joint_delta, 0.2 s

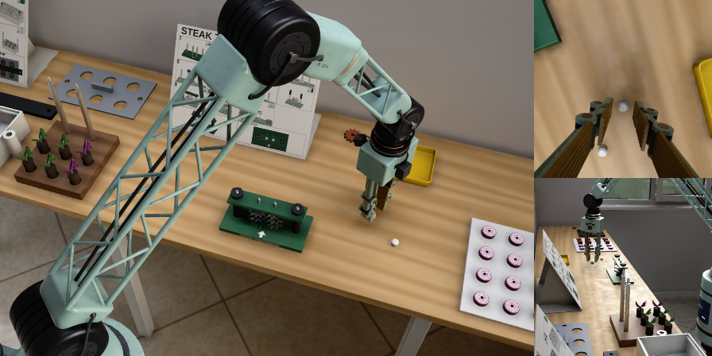R joints 38 40 101 0 39 79, 645 -490 43, 0 -1 -100, 89 -46 0, 38. Torso joints 19. Base. Camera -313 -502 1265, 61 19 -77, 31 -95 1

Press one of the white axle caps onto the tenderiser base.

R500510504500485500499
